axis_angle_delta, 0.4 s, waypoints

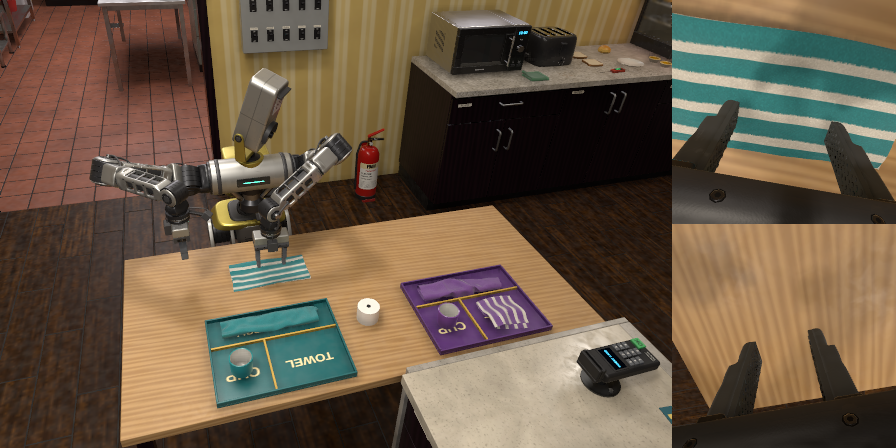R 382 -264 154, -1 0 -100, 100 1 -1, 40. L 377 4 51, -1 -2 -100, 3 100 -2, 72. Base. Camera 1707 -229 1178, -77 26 -58, 29 95 4

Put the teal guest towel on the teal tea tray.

right position: -0.4 -0.5 0.4; rotation: 0.24 -0.97 0.05 0.2
left position: -0.4 -0.5 -0.4; rotation: 0.27 -0.13 0.96 3.4
